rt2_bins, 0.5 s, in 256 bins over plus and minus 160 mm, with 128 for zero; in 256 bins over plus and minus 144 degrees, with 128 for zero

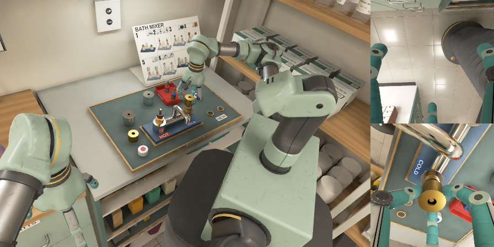R 366 -417 147, 0 0 -100, 88 -48 0, 36, tips 0 -26 146, 22 13 146, -23 13 146. L 379 247 271, 0 0 -100, 0 -100 0, 142, tips 0 82 147, 71 -41 147, -71 -41 147. Base. Camera 115 401 818, 21 -69 -69, -90 -42 14

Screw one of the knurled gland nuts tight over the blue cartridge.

0 127 128 119 128 128 128 217 128 128 128 128 128 129 128 128 128 128 128 128 128 128 128 0 128 128 128 128 128 128 128 128 128 128 128 128
